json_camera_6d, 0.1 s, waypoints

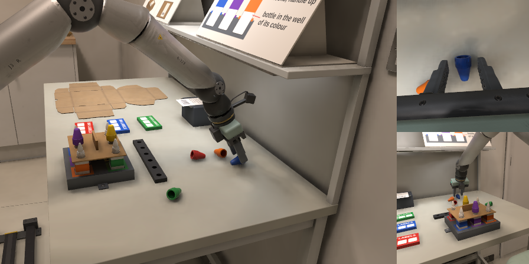R 113 62 975, 38 78 50, 34 38 -86, 44. Base. Camera 465, 5 -92 -39
{"arm": {"position": [0.113, 0.062, 0.975], "rotation": [0.860, -0.497, 0.117, 0.339, 0.385, -0.858], "gripper": 0.044}, "base": [0.000, 0.000, 0.000]}

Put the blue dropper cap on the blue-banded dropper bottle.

{"arm": {"position": [0.114, 0.076, 0.982], "rotation": [0.862, -0.495, 0.112, 0.334, 0.386, -0.860], "gripper": 0.037}, "base": [0.000, 0.000, 0.000]}
